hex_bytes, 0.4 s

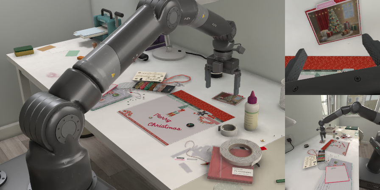R 264 650 1425, 0 100 0, 75 0 -66, 110. Camera 702, -2 42 91, 100 5 0

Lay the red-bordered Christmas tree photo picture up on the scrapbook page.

8D77E78347F27F7818005
